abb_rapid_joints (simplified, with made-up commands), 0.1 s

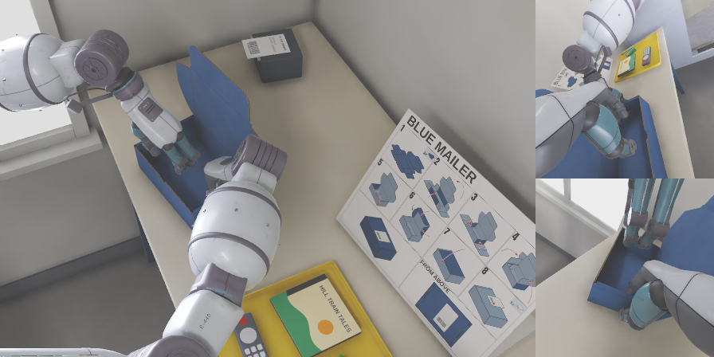R joints 62 22 -60 71 78 -69 -46, 723 1 29, -8 -7 -99, 13 99 -8, 4, tips 20 43 152, 28 66 154, 6 70 155. L joints 48 37 -40 105 62 -73 -32, 661 107 142, 15 8 -99, -31 95 3, 51, tips 22 -22 154, 30 -94 155, 6 -93 155. Torso joints 553. Base. Camera 300 -715 1141, 38 50 -77, 80 -61 0
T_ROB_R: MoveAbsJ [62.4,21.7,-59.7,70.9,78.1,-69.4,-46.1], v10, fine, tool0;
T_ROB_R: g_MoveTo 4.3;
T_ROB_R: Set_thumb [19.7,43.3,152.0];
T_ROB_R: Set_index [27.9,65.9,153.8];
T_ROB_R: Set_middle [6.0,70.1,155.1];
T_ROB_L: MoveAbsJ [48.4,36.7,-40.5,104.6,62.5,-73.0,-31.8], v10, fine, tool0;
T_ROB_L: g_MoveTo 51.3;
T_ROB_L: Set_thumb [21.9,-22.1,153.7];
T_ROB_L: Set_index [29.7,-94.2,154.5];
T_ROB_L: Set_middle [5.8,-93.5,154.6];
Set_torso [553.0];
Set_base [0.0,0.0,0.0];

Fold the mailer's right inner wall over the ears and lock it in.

T_ROB_R: MoveAbsJ [61.7,23.7,-59.0,72.0,79.0,-70.1,-48.0], v150, fine, tool0;
T_ROB_R: g_MoveTo 0.0;
T_ROB_R: Set_thumb [25.3,68.6,142.0];
T_ROB_R: Set_index [28.6,49.5,146.4];
T_ROB_R: Set_middle [6.5,60.1,150.2];
T_ROB_L: MoveAbsJ [45.3,38.6,-36.6,105.2,62.5,-70.4,-24.8], v200, fine, tool0;
T_ROB_L: g_MoveTo 51.1;
T_ROB_L: Set_thumb [21.8,-22.2,153.7];
T_ROB_L: Set_index [29.5,-93.5,154.3];
T_ROB_L: Set_middle [5.8,-93.7,154.6];
Set_base [-0.1,0.0,0.0];
